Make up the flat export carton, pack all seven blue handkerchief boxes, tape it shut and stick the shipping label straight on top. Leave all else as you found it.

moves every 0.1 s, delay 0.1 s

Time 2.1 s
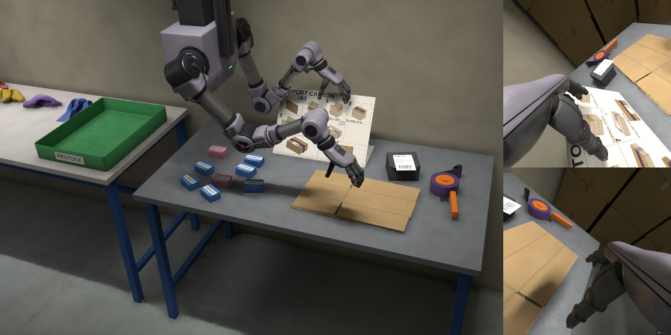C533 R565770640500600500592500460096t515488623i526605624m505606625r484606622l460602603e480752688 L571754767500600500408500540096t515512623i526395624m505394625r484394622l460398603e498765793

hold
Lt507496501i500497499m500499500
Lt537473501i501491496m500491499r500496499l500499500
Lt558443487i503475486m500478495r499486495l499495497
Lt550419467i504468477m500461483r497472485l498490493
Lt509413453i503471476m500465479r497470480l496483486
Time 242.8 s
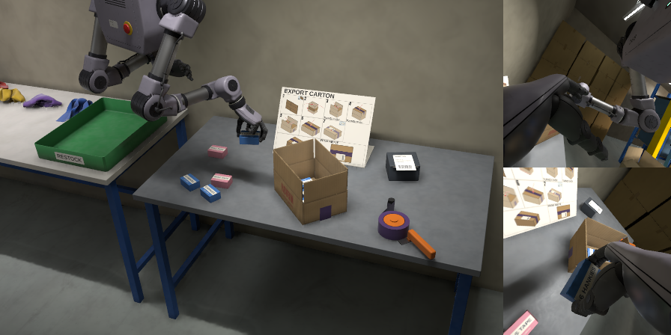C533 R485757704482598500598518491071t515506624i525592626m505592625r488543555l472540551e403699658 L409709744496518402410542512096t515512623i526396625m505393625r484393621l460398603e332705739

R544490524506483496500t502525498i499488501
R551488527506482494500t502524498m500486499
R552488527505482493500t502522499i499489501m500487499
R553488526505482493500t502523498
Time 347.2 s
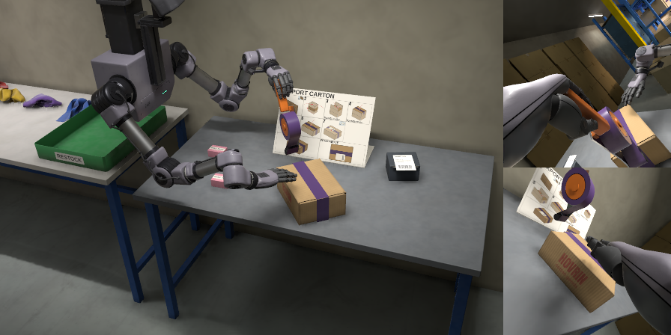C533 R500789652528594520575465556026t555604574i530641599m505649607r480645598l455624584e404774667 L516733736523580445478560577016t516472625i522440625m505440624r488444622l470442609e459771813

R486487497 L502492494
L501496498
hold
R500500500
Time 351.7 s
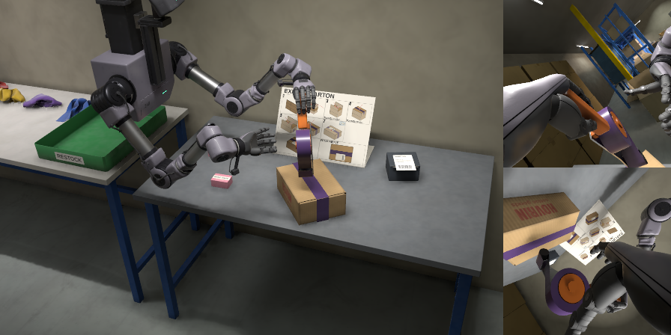C533 R508747660600500500500537593096t515468611i528624612m505625612r482625609l456619589e402777673 L531725683502573432502568573017t514471624i522440625m505439625r488444622l470442609e470749759

hold
R508501501501501499500
R517503501501502498500
R527503501501503497500
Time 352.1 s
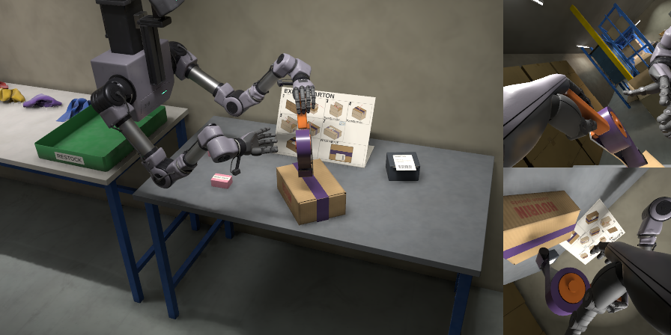C533 R511747660600499499502537593096t515468611i528624612m505625612r482625609l456619589e404776674 L531725683502573432502568573017t514471624i522440625m505439625r488444622l470442609e470749759

R533503500501504497500
R535501500
R532500499
R526499498 Lt508463484
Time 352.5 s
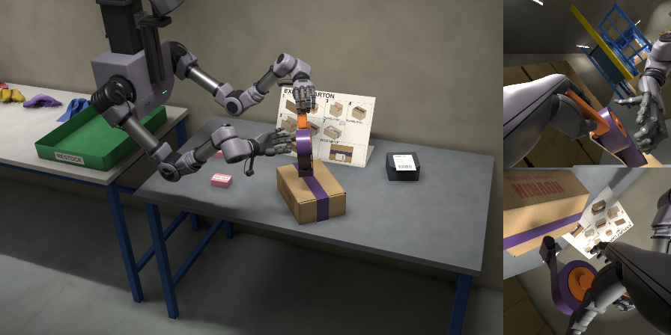C533 R523748660600496496505536593096t515468611i528624612m505625612r482625609l456619589e410773677 L531725683502573432502568573017t514471624i522440625m505439625r488444622l470442609e470749759

R519499498t500502502i500498501m500499501r500499501l500499501
R511499499t500506506i499495504m500496504r500496504l501497504
R505499500t500506505m500496504
R502500500i500496504m500495504r501495504l501496504
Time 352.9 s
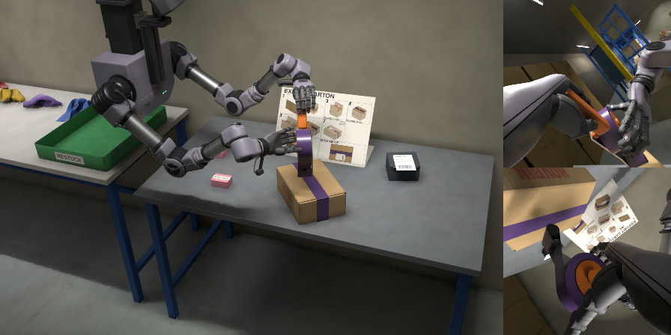C533 R530747659600496495506536593096t515472615i528621614m505623615r482623611l457617591e416767676 L531725683502573432502568573017t516471625i522440625m505440625r488444622l470442609e470749759

Rt500502501i499495504m500494504r501494504l501496504
Ri499494504m500494504r501494504l501496504
Ri499493504m500495503r501495504l501495504
Rt500501500i500498500m500495503r501495503l501495503
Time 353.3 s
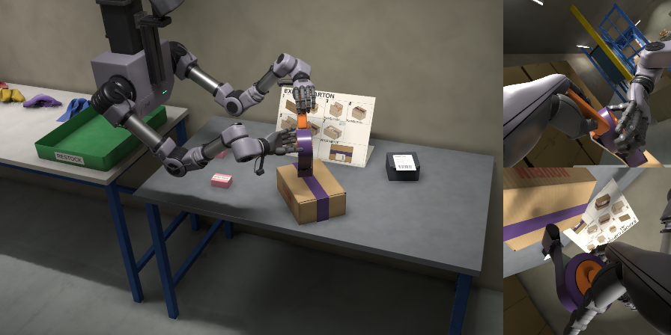C533 R530748660600496495506536593096t515475617i527615619m505616620r483616616l458612596e416767676 L531725683502573432502568573016t516471625i522440625m505440624r488444622l470442609e470749759

Rt500501500m500495503r501494503l501495503
Rt500503500i500501499m500495503r501494503l501496503
Rt500504501i500502499m500499500r501495503l501496503 Lt504463483i499518492m500508496
Rt500504502i500503499m500500499r500496502l501496503
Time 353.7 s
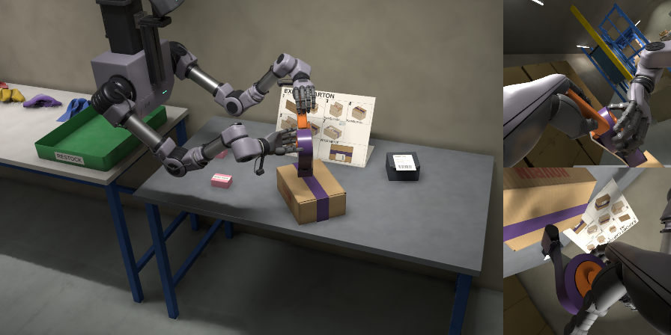C533 R530748660600496495506536593096t515478618i527614619m505612623r484609620l459606600e416767676 L531725683502573431502569573016t517471625i522440625m505440624r488444622l470442609e470749759

Rt500505503r500495501l501496503
Rt500505503r500495500l501497502
Rt500505503r500501500l501497502
Rt500505502m500501500l501497502
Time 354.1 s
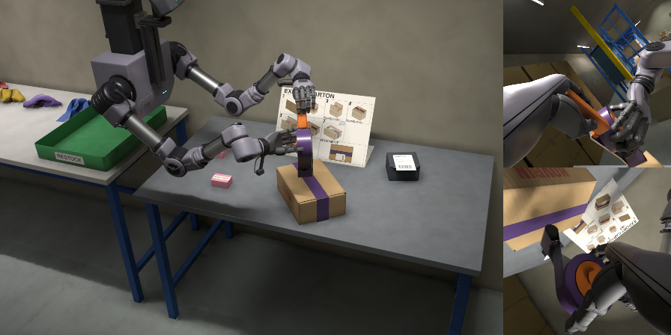C533 R530748660600496495506536593096t515484621i527617618m505612622r484606621l460602603e416767676 L531725683502573431502569573016t515471624i522440625m505439625r488444622l470442609e470749759

Rt500505502 L501498501500500500500
Rt500505502l501497501
Rl501497502
Rt500506502i500496502m500497501r500500499l499505497 L500499500
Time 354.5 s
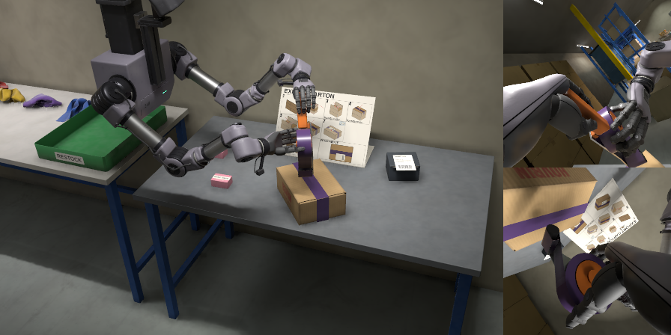C533 R530747660600496495506536593096t515488623i527617618m505614621r484608621l461599605e416767676 L532725683502573432502568573016t515471624i522440625m505439624r488444622l470442609e470749759

Rt500521504i499489505m500492502r500499500l499506496
Rt500536503i499482506m500487502r500496501l499505497
Rt500539502i499482505m500486502r500493502
Ri499482505m500485502r501492502 L500500500500500500500
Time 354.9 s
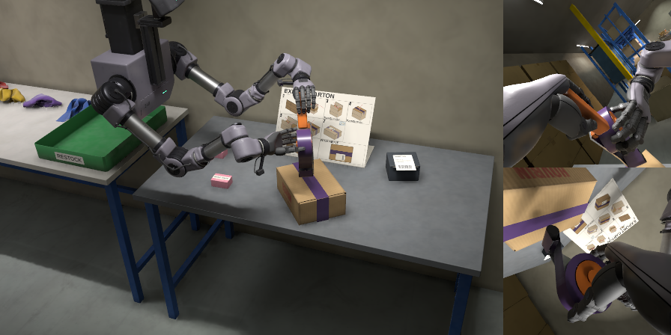C533 R530748659600496495506535593096t516496625i527612620m505613622r484608621l460605601e416767676 L531725683502573432502568573016t515471624i522440625m505439624r488444622l470442609e470749759

Rt500532501i499484504m500485502r501491502
Ri499484504
Ri500485504
Ri500486504r500492502 Lt505468487i499516494m500508497
Ri500486504 Lt502486496i500507498m500503499
Ri500486504 Lt500501500i500499500m500499500
Ri500486504 Lr500499500l500499500
Ri500486504 Li500499500m500499500r500498500
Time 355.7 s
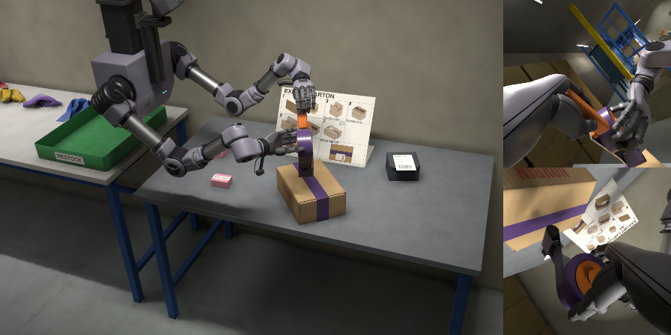C533 R530748659600496496506535593096t516496625i527611619m505613622r484607621l460604601e416767676 L531725683502573432502568574019t515472625i522439625m505438625r488444622l470442609e470749759

Ri500486504 Lt500499500i500499500m500499500l500498500
Ri500486504 Lt500501500i500498500m500498500r500497500l499497500
Rt499532501i500486504 Lt500505499i501493500m500494500r499492500l499493500
Ri500486504 Lt501507499i501490500m500490500r498483500l497487500
Ri500486505 Lt501508499i501489500m500488500r498482500l497487500
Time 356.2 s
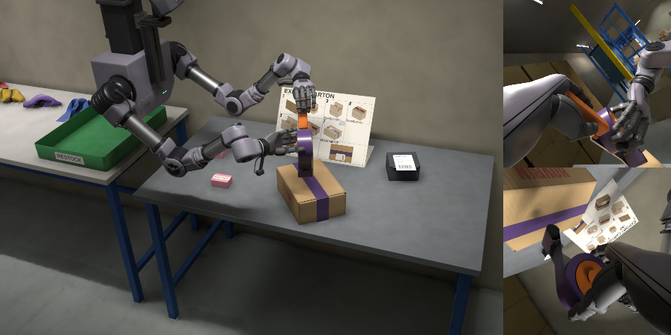C533 R530748659600496495506536593096t516496625i527611619m505613622r484608621l460604601e416767676 L531725683502573432502568573028t515477624i522434625m505433625r488437622l468436609e470749759

Ri500486505r500491502 Lt500508500i501489500m500488500r499486500l497488500
Ri500486505m500484503 Ll498491500
Ri500485504 Lm500497500
Ri500485504
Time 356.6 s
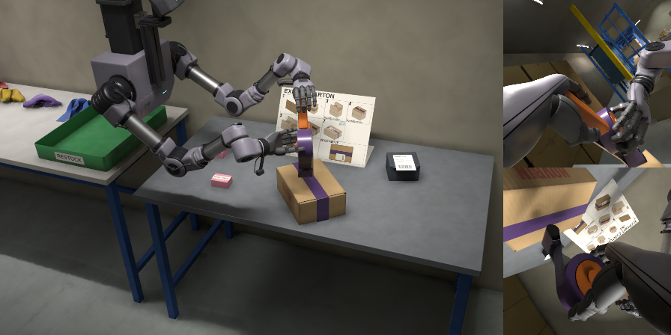C533 R530748659600496495506536593096t516496625i527612619m505613622r484608621l460604601e416767676 L531725683502573432502568573050t515485624i523421625m505420625r486421622l465421609e470749759

Ri500485504m500484502
Ri501486504
Ri501486504
Ri501486504
Rt498532501i501486504
Ri501487504
Ri501487504r500490503 L501499500
Ri501487504r500490503 L501495503499500500500
Ri501487504r500490503 L500489509
Ri501487504r500492502 L500481518
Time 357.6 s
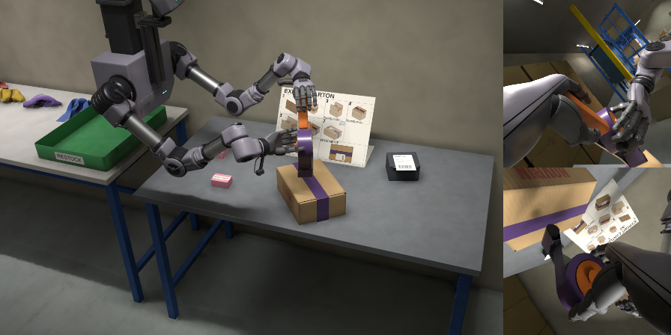C533 R530748659600496495506536593096t515496624i527611619m505613622r484608621l460604601e416767676 L532724684502573432502568573051t515486624i523421625m505420625r486420622l465420609e471749760

Rt499531501i501487504r500492502 L500473526
Ri501487504r500492502 L500467530
Ri501487504r500492502 L500466531
Ri501487504r500492502 L500472526
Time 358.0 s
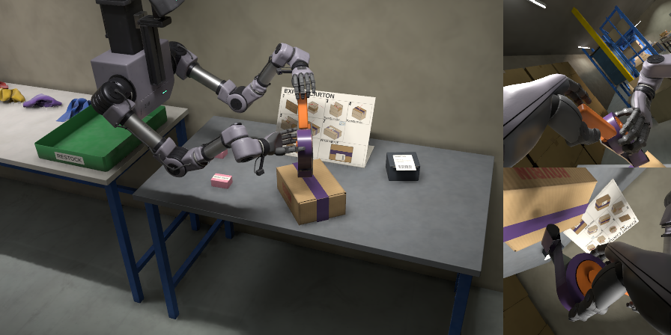C533 R530748660600496495506536593096t515496624i527611619m505613622r484608621l460604601e416767676 L531713695502573431502569573051t515486624i523421625m505420625r486420622l465420609e476746767

Ri501487504r500492502 L501480519
Rt500531501i501487504r500492502 L501490509
Ri501487504r500492502 L500496503
Ri501487504r500492502
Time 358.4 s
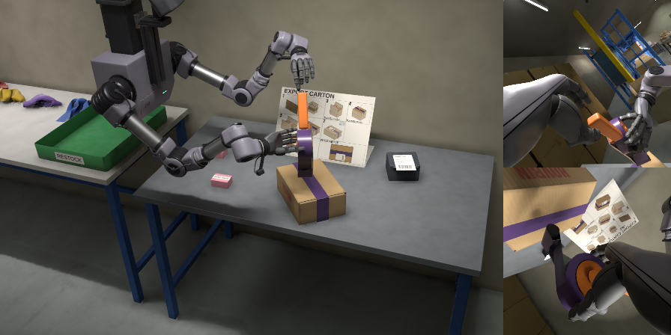C533 R530748660600496495506536593096t515496624i527611619m505613622r484608621l460604601e416767676 L531706701502573431502569573051t515486624i523421625m505420625r486420622l465420609e479744771

Ri501487504r500492502
Ri501487504r500492502
Ri501487504r500491502
Ri501487504r500491502
Ri501488504r500491502
Ri502488504m499484502r500491502
Ri502488504m499484502r500491502
Ri502487504m499484502r500491502
Ri502487504m499484502r500490502
Ri502487504m499484502r500490503
R500495500i502487504m499484502r500490503e500496500 L501496499e500496500
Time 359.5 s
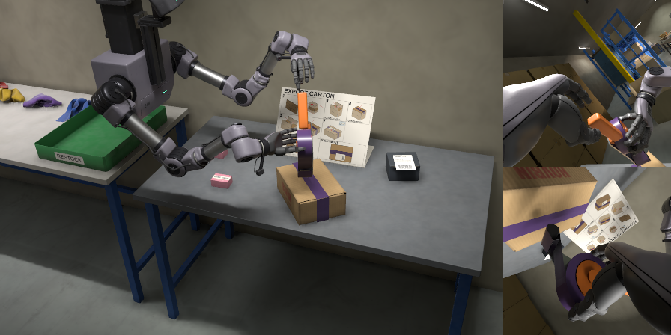C533 R530748660600496495506536593096t515496624i527612619m505613622r484607621l460604601e416767676 L531706701502573431502569573051t515486624i523421625m505420625r486420622l465420609e479744771

R500489500i502488504m499484502r500490503e500490500 L501490499e500490500
R501482499i502488504m499484502r499493502e500483500 L500483500e500484500
R501477499i502488504m499484502r499493502e500479500 L500479500e500480500
R500473500i502488504m499484502r499493502e501477500 L500475500e501476500
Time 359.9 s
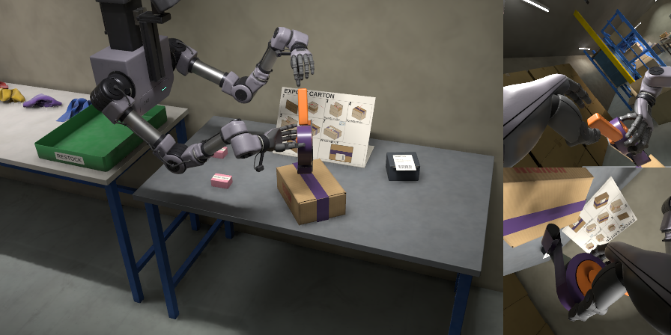C533 R530743659600496495506536593096t515496624i527612619m505613622r484608621l460604601e416764676 L531701701502573431502569573051t515486624i523421625m505420625r486420622l465420609e479740771

R500471500i502487504m499483502r499493502e501476500 L501472500e501474499
R501474500i502487504m499483502r499493502e501477500 L501475500e501476500
R501478500i502488504m499483502r499493502e500479500 L501479500e500479500
R500477500i502488504m499483502r499493502e500478500 L500478500e500479500
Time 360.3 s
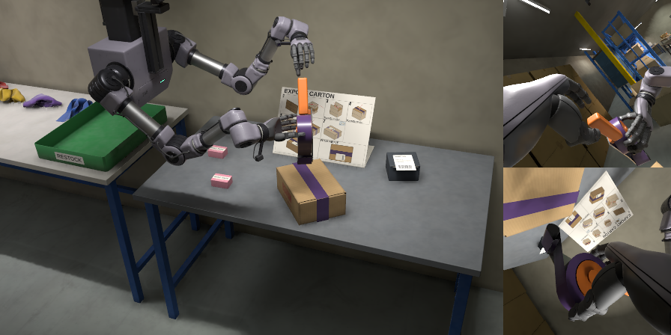C533 R530732659600496495506536593096t515496624i527612619m505613622r484608621l460604601e416754676 L531691701502573431502569573051t515486624i523421625m505420625r486420622l465420609e479730771

R500479500i502488504m499483502r499492502e499479500 L500479500e500480500
R500478500i502488504m499483502r499492502e500479500 L500479500e500479500
R500477500t500530501i502488504m499483502r499492502e500478500 L500478500e500478500
R501476500i502488504m499483502r499492502e500478500 L500477500e500478500
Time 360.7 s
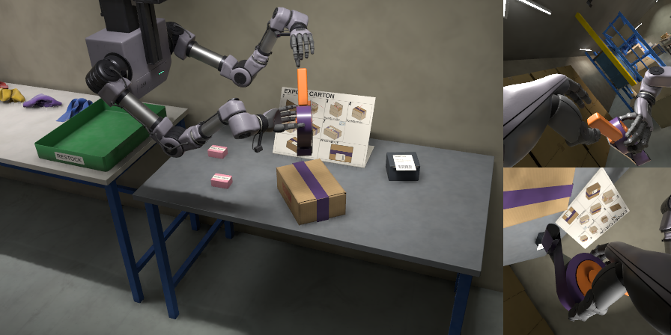C533 R530723660600496495506536593096t515496624i527612619m505613622r484608621l460604601e416745676 L531682701502573431502569573051t515486624i523421625m505420625r486420622l465420609e479721771

R501478499i502488504m499483502r499492502e500478500 L500479499e500479500
R501479500i502488504m499483502r499492502e500478500 L500479500e500479500
R500478500i502488504m499483502r499492502e500478500 L500478500e500478500
R500478500i502488504m499483502r499492502e500479500 L501478500e500478500
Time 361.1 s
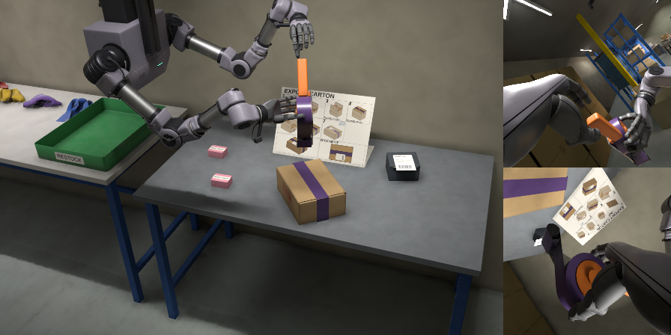C533 R530714660600496495506536593096t516496624i527612619m505613622r484608621l460604601e416734676 L531672701502573431502569573051t515486624i523421625m505420625r486420622l465420609e479710771

R500477499i502488504m499483502r499492502e500479500 L501478500e500478500
R500478499i503488504m499483502r499492502e500479500 L500479499e500480500
R500478500i503488504m499483502r499492502e500479500 L500479500e500479500
R501479500t499530502i503488504m499483503r499492502e500479500 L500480500e499480500
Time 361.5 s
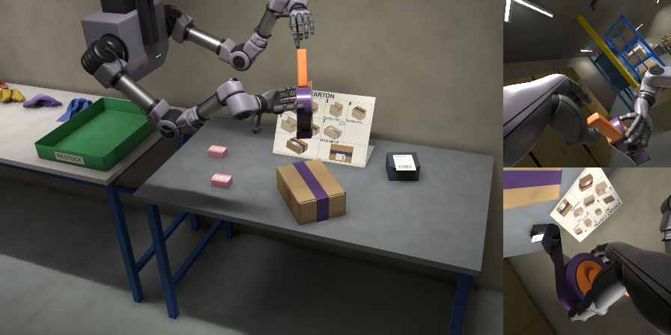C533 R530706659600496495506536593096t516496624i527612619m505613622r484608621l460604601e416728676 L531664701502573431502569573051t515486624i523421625m505420625r486420622l465420609e479703771

R501484500i503488504m499483503r499492502e498481501 L501485500e498483501
R500489500i503488504m499483503r499492502e498486501 L500490500e498488501
Ri503489504m499483502r499492502
Ri503489504m499483502r499492502 L500499500
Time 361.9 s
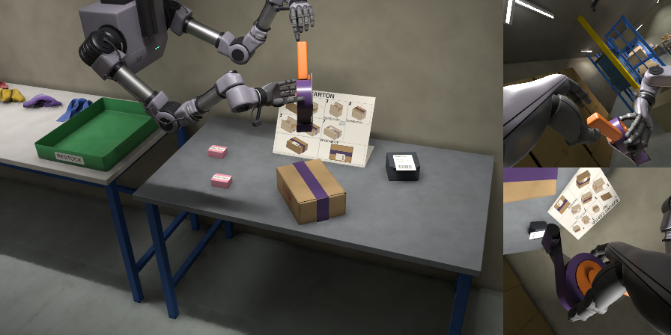C533 R530700659600496495506536593096t515495625i527612619m505613622r484608621l460604601e416720676 L531658701502573431502569573051t515486624i523421625m505420625r486420622l465420609e479696771

Rt499530502i503488504m499483502r499492502
Ri503488504m499483502r499492502
Ri503488504m499483502r499492502
R500500499501501500500i503488504m499483502r499492502 L499501500
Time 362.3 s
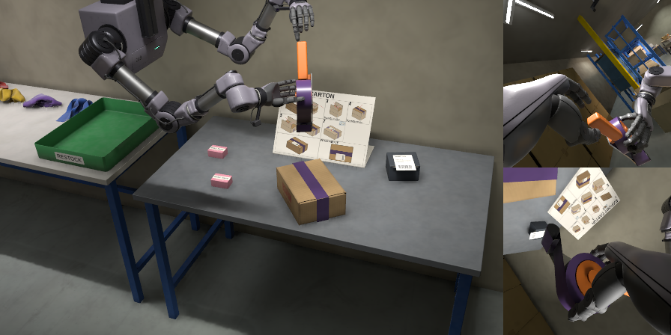C533 R530700659600496495506536593096t515495625i527612619m505613622r484608621l460604601e416720676 L531658701502573431502569573051t515486624i523421625m505420625r486420622l465420609e479696771

R500503495503502503500i503489504m499483502r499492502 L497508500500501502500
R498507490505504507500t498530502i503489504m499483502r499492502 L493517500501502503500
R496513481508507512500i503489504m499483503r499492502 L488530501502503506500
R494519474511511516500i503488504m499483503r499492502 L482541501503504508500
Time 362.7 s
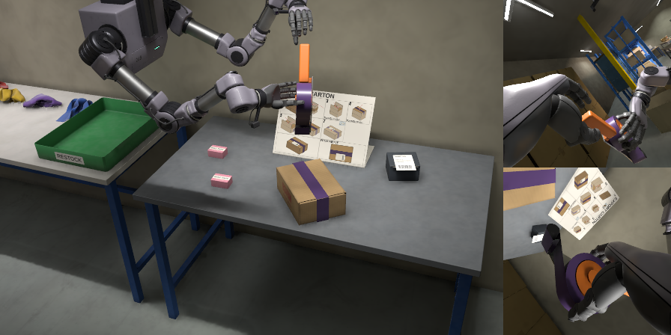C533 R529703656600503491507532594096t515495625i527612619m505613622r484608621l460604601e416720676 L529663701499573432501568573051t515486624i523421625m505420625r486420622l465420609e477699772

R491522469514513518500i503489504m499483502r499492502 L479547501503505509500
R488522466515515519500i503489504m499483502r499491502 L476548501503506509500
R486521464515517519500t500530502i503489504m499483502r499491502 L473549502503506510500
R484520464515518518500i503489504m499484502r499491502 L471549503503506510500
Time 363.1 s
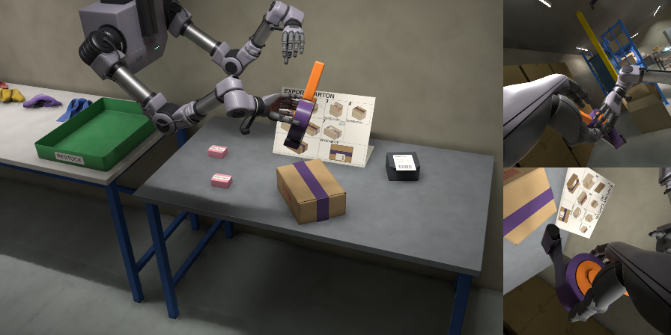C533 R525713643592532476519517597096t515495625i527612620m505612623r484607621l460604601e415719671 L519682702485575436498565576051t515486624i523421625m505420625r486420622l465420609e471710774

R483519465515519517500i503489504m499484502r499491502 L469547504503506510500
R481518464516520517500i504489504m499484502r499491502 L468546505503506510500
R480516464516522516500i504489503m499484502r499491502 L466544506503506510500
R479515464515523515500i504489503m499484502r499491502 L465543507503506510500
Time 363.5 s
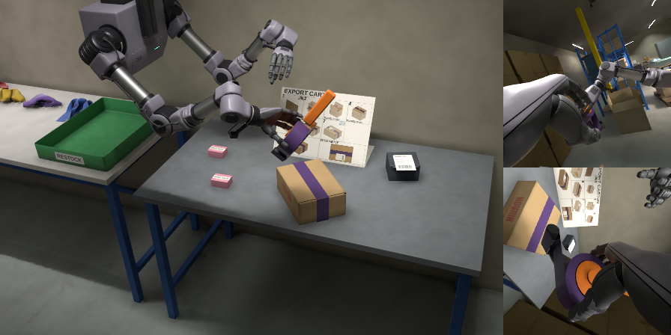C533 R517724626568563463546503589096t515495625i527612620m505612623r484607621l460604601e413717664 L504704704467574441494561579051t515486624i523421625m505420625r486420622l465420609e457726779

R477513465514524514500i504490503m499484502r499491502 L463540509503506511500
R476511466514524513500i504490503m499484502r499491502 L462538510503506511500
R476509466514525511500i504490503m499484502r499491502 L461536511503506510500
R475508466514527510500i504490503m499484502r499491502 L459534511502506510500
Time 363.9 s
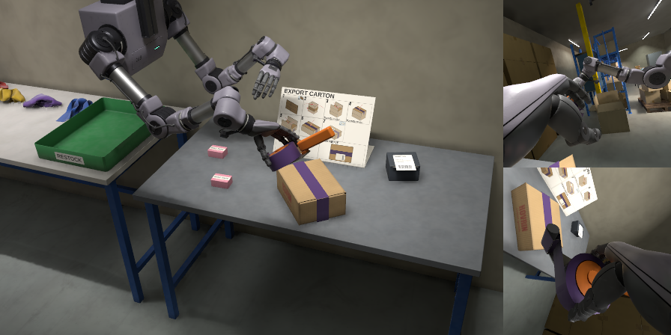C533 R507729613543580458570499571096t515495625i527611619m505612623r484607621l460604601e411716659 L489718707454570446492558581051t515486624i523421625m505420625r486420622l465420609e448733782

R474506467513528509500i504490503m499484502r498491502 L459531512502506511500
R474504467513528509500i504491503m499484502r498491502 L458529514502505511500
R473503467512529508500i504491503m498484502r498491502 L457527514502505511500
R473501468511530506500i504491503m498484502r498491502 L456525514502506510500
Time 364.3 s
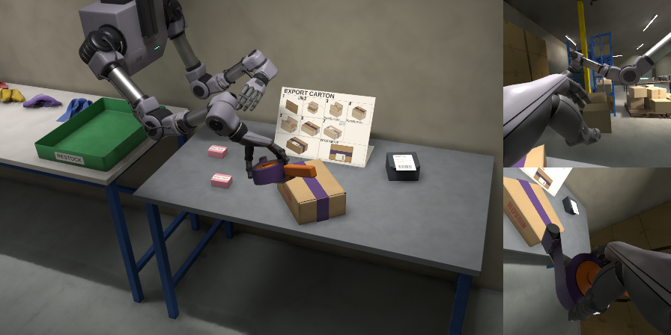C533 R494733597512593464594500534096t515495625i527611619m505612623r484607621l460604601e409714652 L469732713439563452490554584051t515486624i523421625m505420625r486420622l465420609e429742789

R473501470510530505500i504491503m498484502r498491502 L457522515502506510500
R474499470509530504500i504491503m498484502r498491502 L458519516502505510500
R474498470509530503500i504491503m498484502r498491502 L457516516501505511500
R473496470508531502500i504491503m498484502r498491502 L456514516501505511500
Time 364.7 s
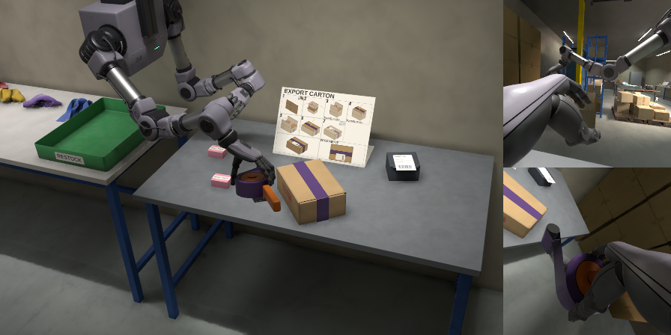C533 R483734585493597477600505491096t515495625i527611619m505612623r484607621l460604601e406712647 L451740720427554458488550586051t515486624i523421625m505420625r486420622l465420609e414745795

R473495470507531501500i504491503m498484502r498491502 L456512517501505510500
R473494471505531500500t500529502i504491503m498484502r498491502 L457510517501505510500
R473494472504531499500i504491503m498484502r498491502 L458507517501504510500
R473493472504531498500i504491503m498484502r498491502 L458505517501504510500
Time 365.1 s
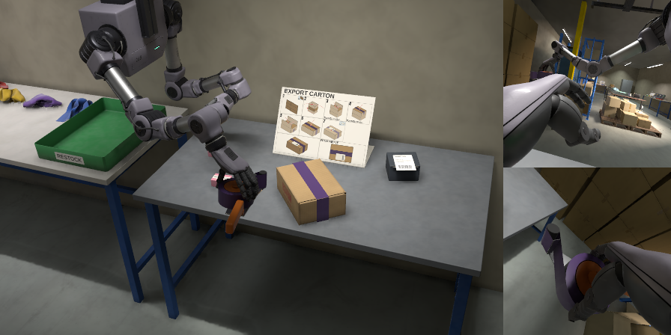C533 R473732575486598490589508454096t515495625i527611619m505612623r484607621l460604601e404710643 L434744726418544463487548587051t515486624i523421625m505420625r486420622l465420609e403746799

R473492472503532497500i504491503m498483502r498491502 L458503517501505510500
R473491472502532497500i504491503m498483502r498491502 L459501517501505510500
R472489472500532496500i505491503m498483502r498491502 L460499517501504510500
R471489472500531496500i505491503m498484502r498491502 L460497518500504510500
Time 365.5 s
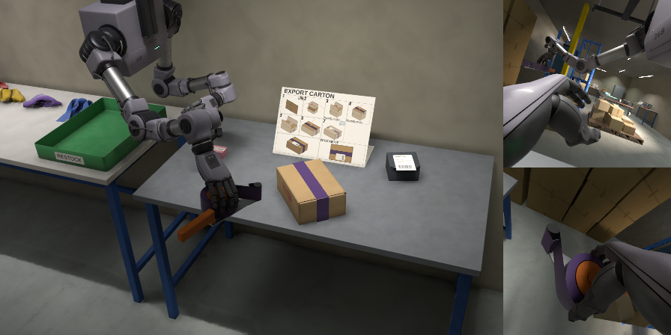C533 R462730564488599501559508420096t515495625i527611619m505612623r484607621l460604601e401707638 L416744733411533469486545588051t515486624i523421625m505420625r486420622l465420609e387744805

R472489474499529495500i505491503m498484502r498491502 L463495516500503509500
R475489476498527495500i505491503m498483502r498491502 L467494514500503508500
R482491483498520497500i505491503m498483502r498491502 L476495511500503507500
R488493488498514498500i505491503m498483502r498491502 L484496508500502505500
